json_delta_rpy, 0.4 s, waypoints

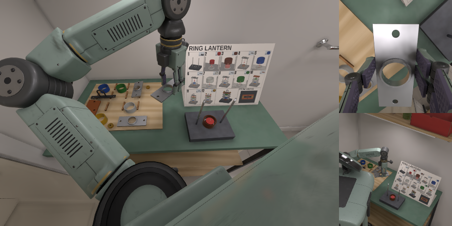R 551 -205 192, 1 0 -100, -92 -38 -1, 58. Base. Head -27 52. Camera 223 -34 481, 55 -28 -79, -45 -89 0

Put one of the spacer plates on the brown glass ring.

{"arm": {"position": {"x": -90.5, "y": -64.5, "z": 37.3}, "rotation": {"roll": -0.1, "pitch": 0.4, "yaw": -25.5}, "grip": 0.39}, "base": {"forward": -0.2, "left": -0.1, "turn_left": 0.0}}
